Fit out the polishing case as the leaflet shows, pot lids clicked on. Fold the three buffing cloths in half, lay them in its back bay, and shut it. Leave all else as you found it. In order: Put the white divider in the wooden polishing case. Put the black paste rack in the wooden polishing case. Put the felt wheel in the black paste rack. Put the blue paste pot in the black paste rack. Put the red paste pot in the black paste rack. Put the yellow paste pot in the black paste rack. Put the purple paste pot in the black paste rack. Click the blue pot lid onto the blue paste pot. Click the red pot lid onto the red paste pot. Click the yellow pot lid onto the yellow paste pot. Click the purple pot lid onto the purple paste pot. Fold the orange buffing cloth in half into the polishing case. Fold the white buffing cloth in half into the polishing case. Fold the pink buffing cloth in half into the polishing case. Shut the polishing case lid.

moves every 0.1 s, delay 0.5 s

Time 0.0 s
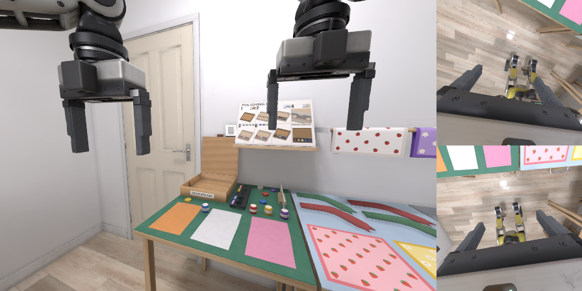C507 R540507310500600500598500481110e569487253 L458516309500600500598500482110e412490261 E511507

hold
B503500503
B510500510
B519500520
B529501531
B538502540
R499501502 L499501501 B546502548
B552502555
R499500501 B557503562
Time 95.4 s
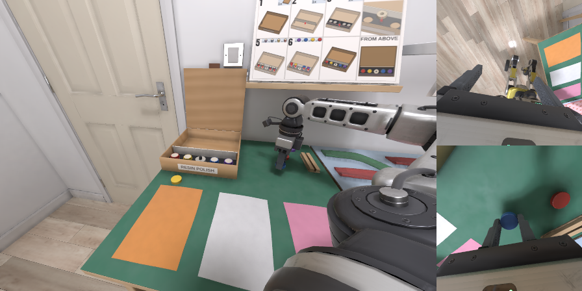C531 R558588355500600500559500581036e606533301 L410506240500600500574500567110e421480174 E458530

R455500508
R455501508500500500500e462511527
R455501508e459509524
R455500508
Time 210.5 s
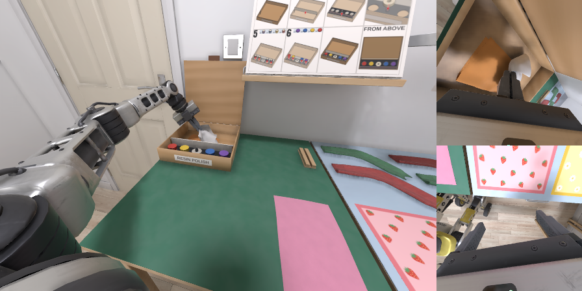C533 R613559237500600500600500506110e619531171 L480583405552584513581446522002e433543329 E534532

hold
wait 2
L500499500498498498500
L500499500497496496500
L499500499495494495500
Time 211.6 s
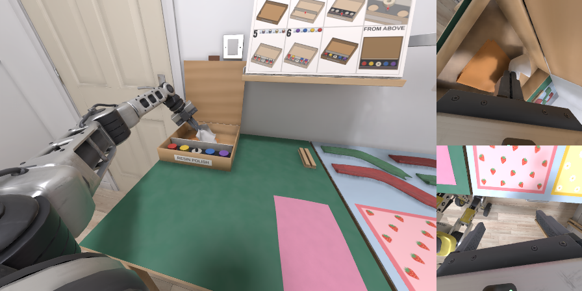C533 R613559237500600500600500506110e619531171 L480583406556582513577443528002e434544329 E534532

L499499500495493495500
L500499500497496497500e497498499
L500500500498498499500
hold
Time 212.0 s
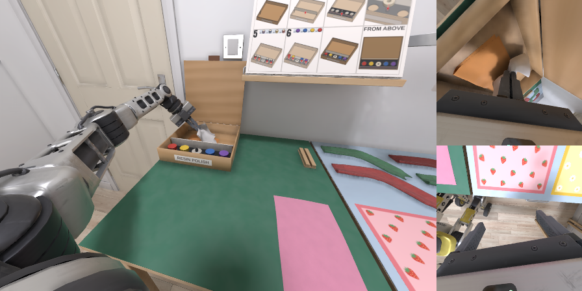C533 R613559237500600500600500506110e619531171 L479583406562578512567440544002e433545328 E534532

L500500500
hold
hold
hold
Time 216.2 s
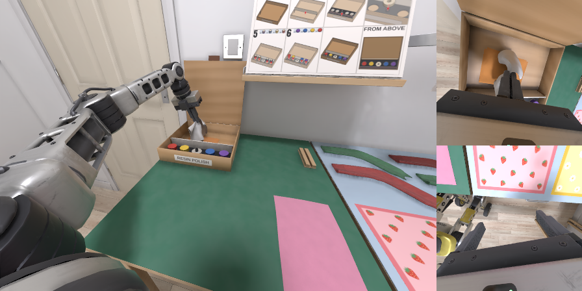C533 R613559237500600500600500506110e619531171 L479570402528595517594477474002e434535329 E534532

L508487478499514508500
L509492476498516504500
L510496474498517502500e489498496
L511499472498517502500
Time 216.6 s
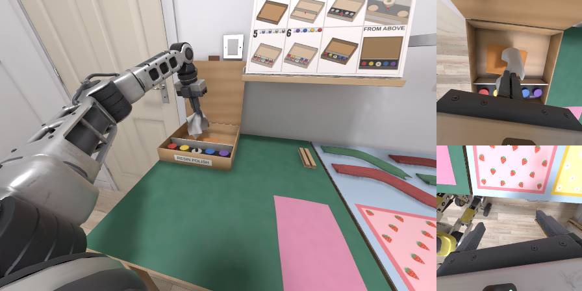C533 R613559237500600500600500506110e619531171 L481558396512598515591495460002e439528330 E534532

L510500472498517502500
L510500472498517502500
L511500472498517502500
L511500472498517502500e494497497
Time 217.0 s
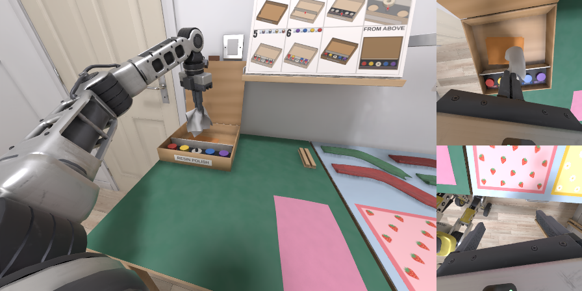C533 R613559237500600500600500506110e619531171 L484551387503599512581505441002e440525329 E534532

L510500473498517502500e494493496
L510499473498517502500e496495497
L511500473498516502500e498495498
L512501474498516501500e499494498
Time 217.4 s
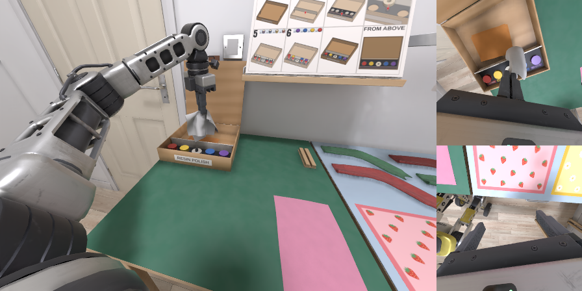C533 R613559237500600500600500506110e619531171 L488551374503600509562506422002e436525328 E534532

L512502477499517501500e500497499
L511503480499517501500e502499500
L511503481499517501500
L512503481499517500500
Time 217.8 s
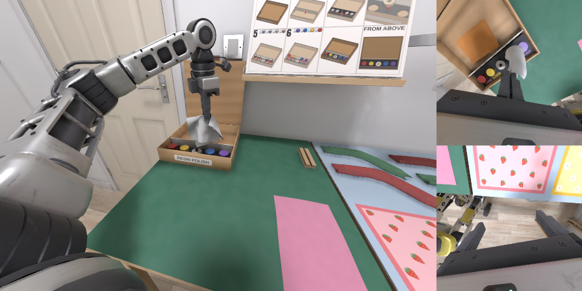C533 R613559237500600500600500506110e619531171 L493551362502600506539505408002e434524327 E534532

L513504482499517500500
L512505482499517501500
L512504481499517501500
L512503481499517501500
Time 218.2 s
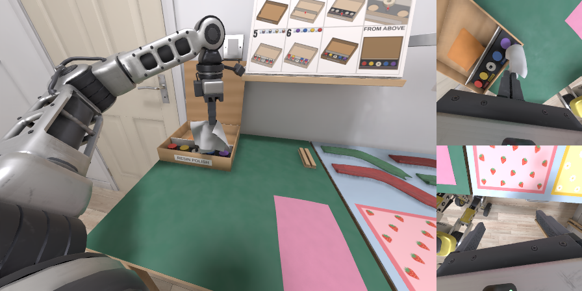C533 R613559237500600500600500506110e619531171 L498552352501600504515504401002e434522326 E534532

L512504482499517501500
L511505482499517500500
L511504481499517500500e508496501
L512503482499516501500
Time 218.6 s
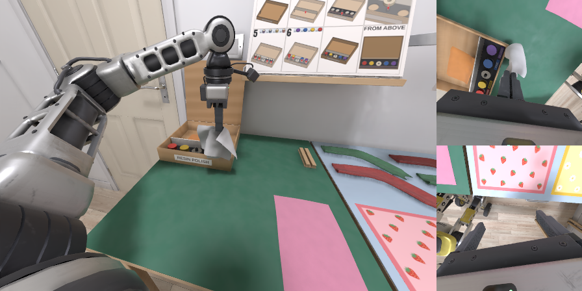C533 R613559237500600500600500506110e619531171 L504553343501600503488503401002e436522327 E534532

L509502486499512501500
L506503490499509500500
L503501495
hold
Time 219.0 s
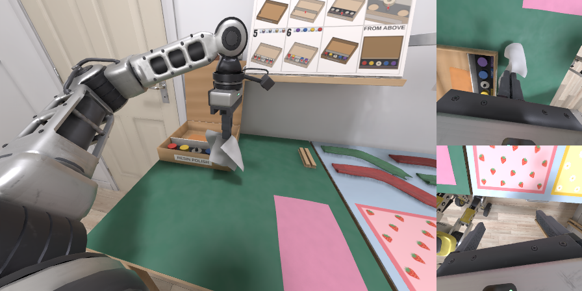C533 R613559237500600500600500506110e619531171 L509555335501600501462502407002e440522328 E534532

L500500500500500500500
hold
hold
hold
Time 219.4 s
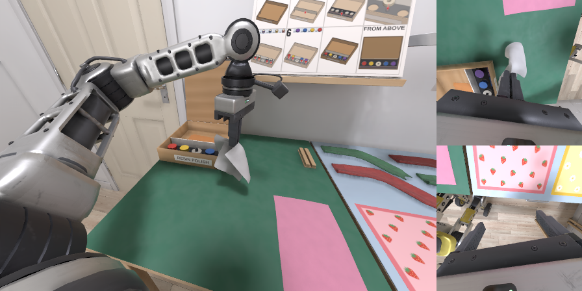C533 R613559237500600500600500506110e619531171 L513556329500600500445500417002e443521329 E534532

hold
hold
hold
B493500500
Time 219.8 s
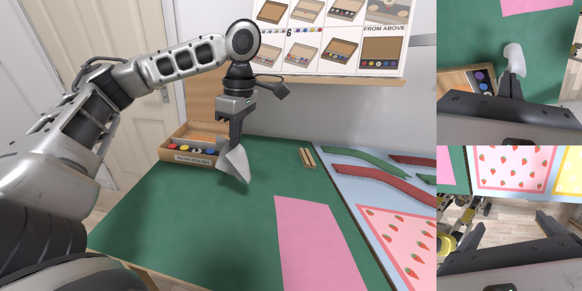C533 R613559237500600500600500506110e619531171 L513556328500600500444500417002e444521329 E534532

B479500500
B464500500
B453500500
B448500500
B450500500
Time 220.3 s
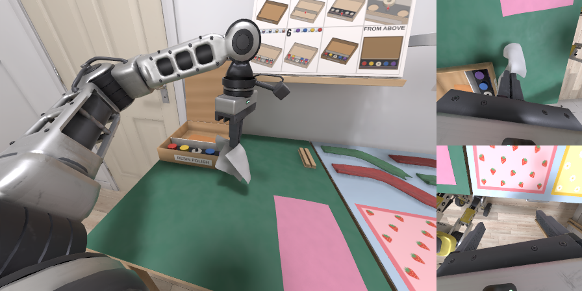C533 R613559237500600500600500506110e619531171 L513557328500600500444500417002e444521329 E534532

B458500500
B472500500
B488500501
B499500506
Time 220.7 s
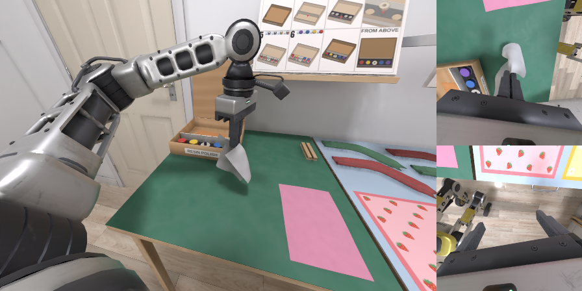C533 R613559237500600500600500506110e621531173 L513557328500600500444500417002e445521331 E534532

B502500516
B502500528
B500500539
R500500501 L499500501 B500500549
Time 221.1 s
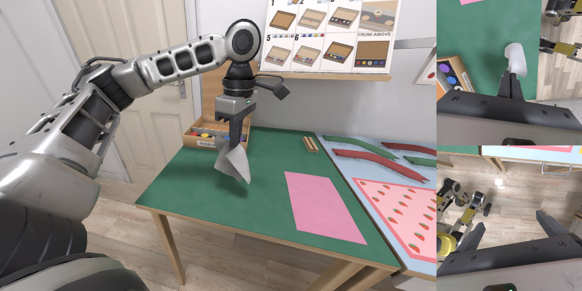C532 R613559237500600500600500506110e620532172 L513556328500600500444501417002e444522330 E534532

B499500558
R500500501 B499500565
R499500501 B500500570
B500500574
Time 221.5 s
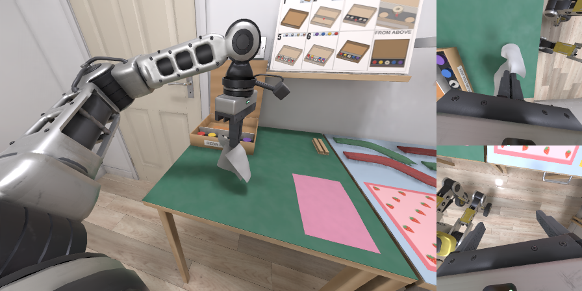C533 R613559237500600500600500506110e618531169 L513556328500600500444500417002e445522330 E534532

L500500500 B500500575
B500500574
B500500571
L500500500 B500500566
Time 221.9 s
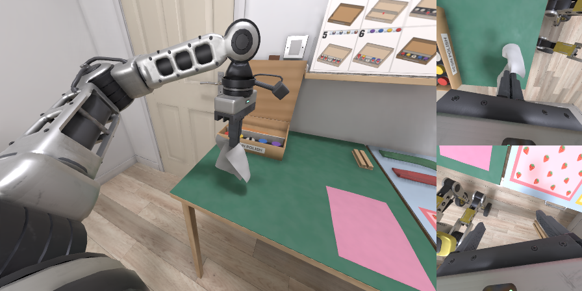C533 R613559238500600500600500506110e618531168 L513556329500600500444500417002e447522330 E534532

B500500560
B500500552
B500500542
R501500499 B500500530
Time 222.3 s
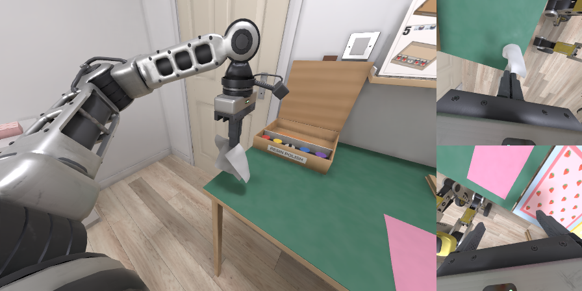C533 R613559238500600500600500506110e618531168 L513556328500600500444500417002e447522330 E534532

L501500500 B500500519
R500500499
R500500499 L501500500
hold
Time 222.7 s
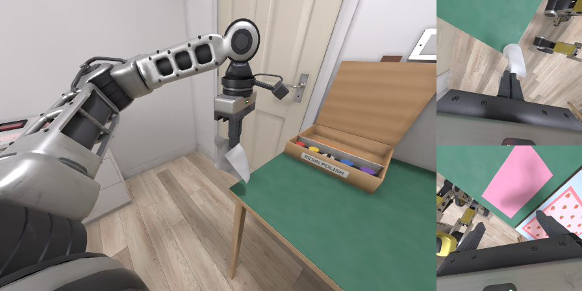C533 R613559238500600500600500506110e618531169 L513556328500600500444500417002e445522330 E534532

hold
hold
hold
hold
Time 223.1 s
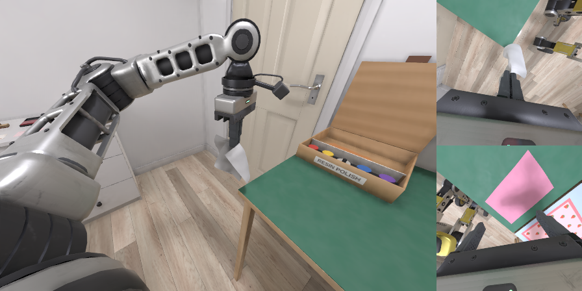C533 R613559237500600500600500506110e619531171 L513556328500600500444500417002e443522329 E534532

hold
hold
hold
B501500499
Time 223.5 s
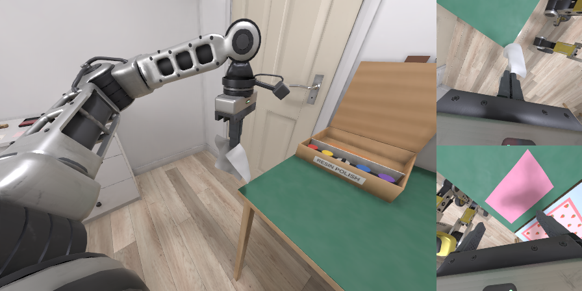C533 R613559237500600500600500506110e619531171 L513556328500600500444500417002e444522329 E534532

B508500494
B521500485
B536499476
R501501501 B547499468
R501501500 B554498462
L501500500 B557498460
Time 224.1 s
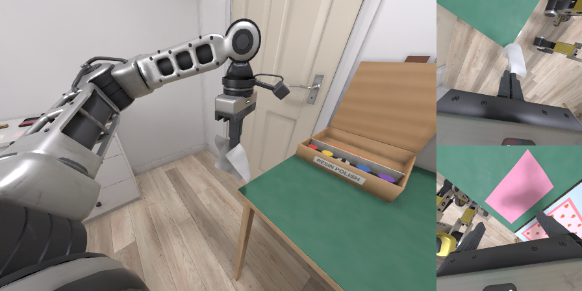C533 R613559237500600500600500506110e619531171 L513556328500600500444500417002e444522329 E534532

B555498462
B547498467
B536499474
B523500484
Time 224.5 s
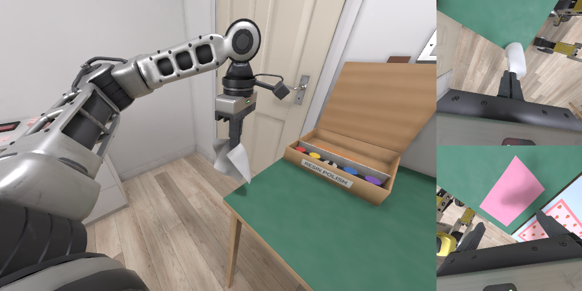C533 R613559237500600500600500506110e619531171 L513556328500600500444500417002e444522329 E534532

R499499500 B509500494
L498500499
hold
L500500500
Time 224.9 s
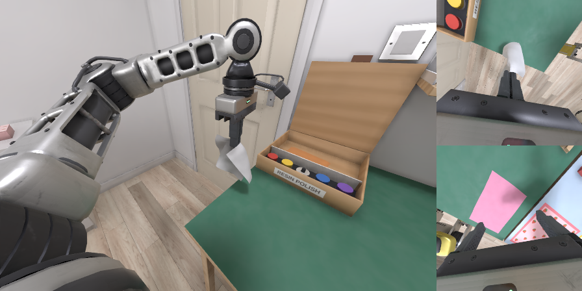C533 R613559237500600500600500506110e619531170 L513556328500600500444500417002e444521329 E534532

hold
hold
hold
hold
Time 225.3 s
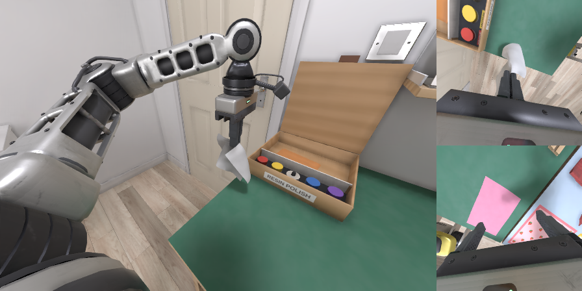C533 R613559237500600500600500506110e619531171 L513556328500600500444500417002e444522329 E534532

hold
hold
hold
hold
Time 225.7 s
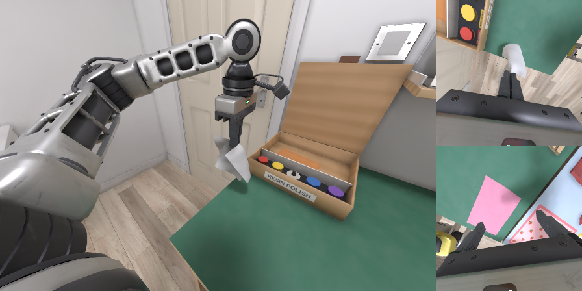C533 R613559237500600500600500506110e619531171 L513556328500600500444500417002e444522329 E534532

hold
E493500
E470501
E439502
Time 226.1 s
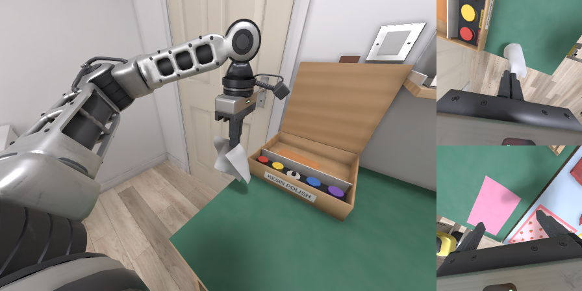C533 R613559237500600500600500506110e619531171 L513556328500600500444500417002e444522329 E534532

E411503
E400503
E410503
E439502
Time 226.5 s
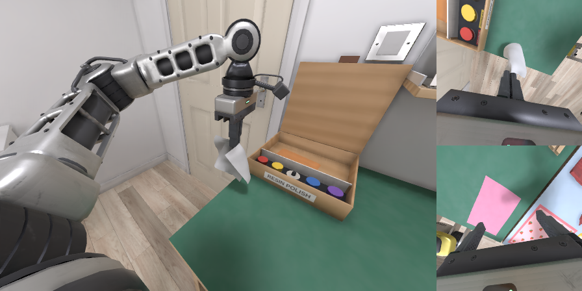C533 R613559238500600500600500507110e619531171 L512556328500600500445500417002e443522329 E534532

hold
hold
hold
hold
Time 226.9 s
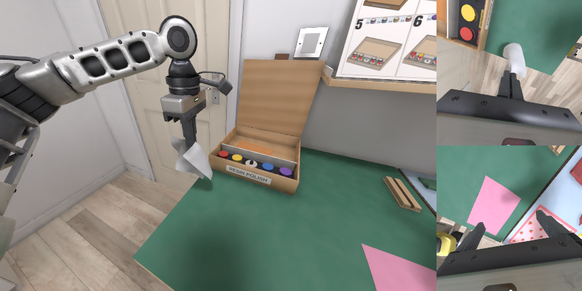C533 R603558273500600500592500538110e630531211 L479556326500600500474500403002e413521304 E515533

hold
hold
L510501500
L522502501
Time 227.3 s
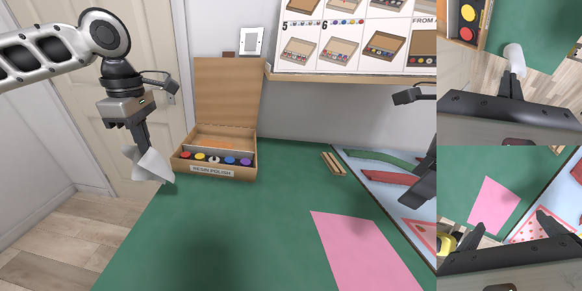C534 R591558293500600500583500556110e630531238 L459556319500600500495500400002e399521284 E503533

L534503502500501500500
L541503502
L544503501500501500500
L545503501e535493517
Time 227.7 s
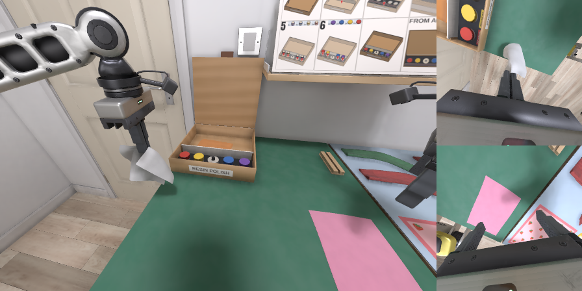C534 R591558293500600500582500557110e630531239 L458556319500600500495500400002e398521284 E503533

L544504502500501499500e537493515
L544503502e537495513
L544504502500501500500e538497511
L544504502501501500500
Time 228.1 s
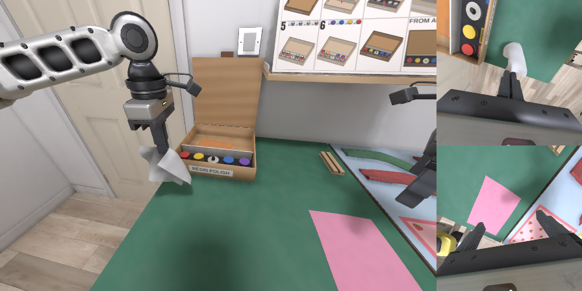C534 R591558293500600500582500557110e630531239 L472557320500600500494500400002e408520291 E503533

L544503502
L543503501500501499500
L540506500
L535509500
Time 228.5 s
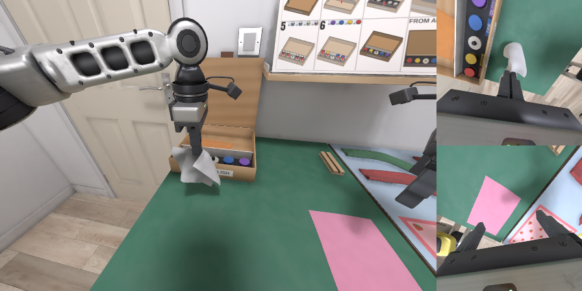C534 R591558293500600500582500557110e630531239 L492559320500600499493499400002e425517298 E503533

L527512498501501500500e524501499
L518514496
L511515494
L507516492
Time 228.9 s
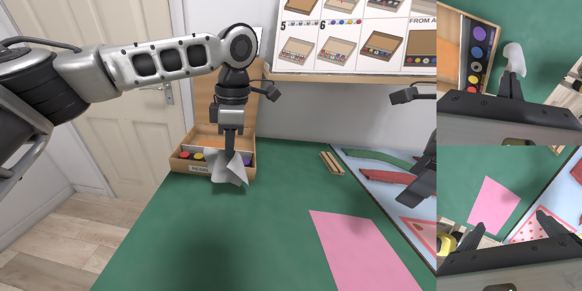C534 R591558293500600500582500557110e630531239 L511560321500600500492500400002e443517301 E503533

L501514490
L497512489501500499500
L494511488
L493509487501500500500
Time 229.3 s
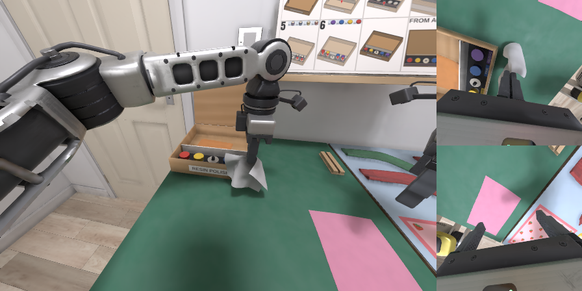C534 R591558293500600500582500557110e630531239 L524565320500600500491500400002e455518301 E503533

L492507486502501500500
L492507486502501500500
L492506485502501500500
L492506486
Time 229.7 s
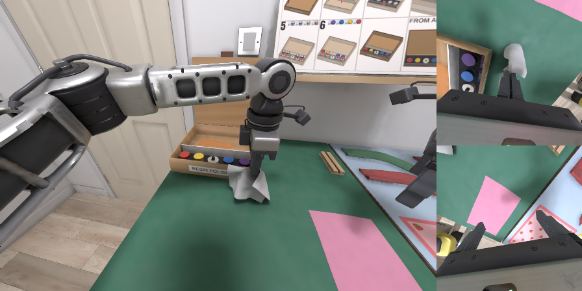C534 R591558293500600500582500557110e630531239 L525572316500600501491501400002e454521302 E503533

L492506486502501500500
L492506486
L492505486502501499500e492497499
L492506486e491497499
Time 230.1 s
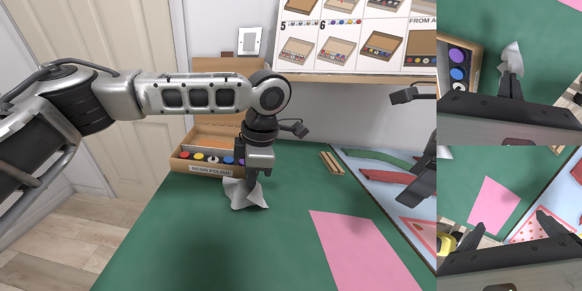C534 R591558293500600500582500557110e630531239 L522575310501600504490504401002e449522303 E503533

L492506486502501500500
L493506486502501500500
L493506486503502500500
L493506486503502500500
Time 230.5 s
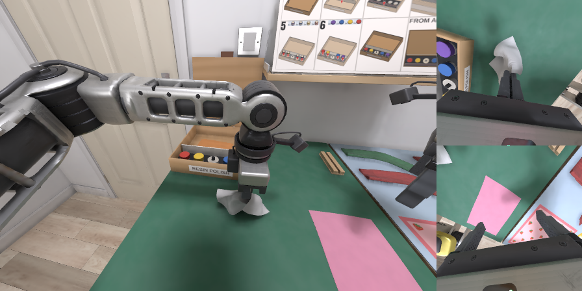C534 R591558293500600500582500557110e630531239 L518578304501600507489507401002e445522303 E503533

L493506485503502500500
L494506486504503499500
L494506486504503499500
L493506486504502500500
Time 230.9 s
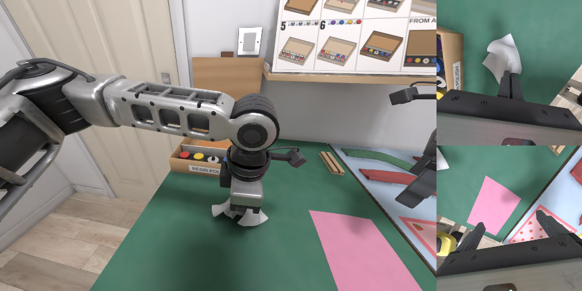C534 R591558293500600500582500557110e630531239 L515581297502599510487511401002e442521302 E503533

L495505489503502500500
L497503493
L498502497
hold
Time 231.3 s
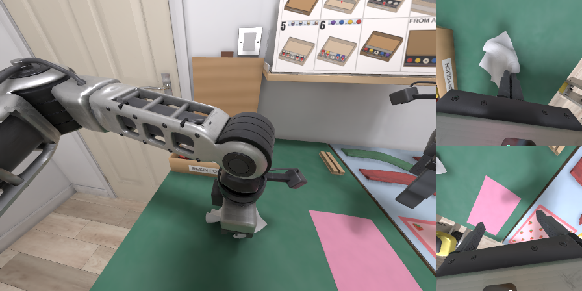C534 R591558293500600500582500557110e630531239 L512583291503599516484516403002e441521302 E503533

hold
hold
L499502500500496500500
L498504499500492499500
